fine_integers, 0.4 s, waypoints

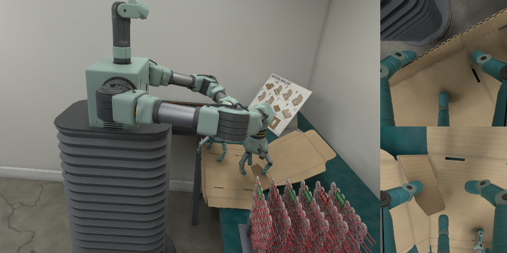R 549 -73 71, 5 3 -100, -89 45 -3, 70, tips 0 -43 146, 38 22 145, -37 21 146. L 389 107 31, -28 4 -96, 2 100 3, 90, tips 0 53 147, 46 -27 146, -45 -26 146. Base. Camera 267 -1028 661, 2 91 -41, 100 1 7
54934,-7336,7137,-16132,26305,74,7038,0,-4343,14617,3761,2179,14530,-3709,2109,14559,38919,10660,3118,-279,-28564,-522,8953,0,5325,14689,4586,-2654,14649,-4506,-2608,14644,0,0,0

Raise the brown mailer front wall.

50787,-8684,10151,-15587,26610,66,7078,0,-4339,14516,3735,2155,14525,-3670,2155,14564,38879,10674,2470,-311,-28356,-654,10250,0,5318,14689,4448,-2565,14651,-6294,-3721,14541,7,-2,-1
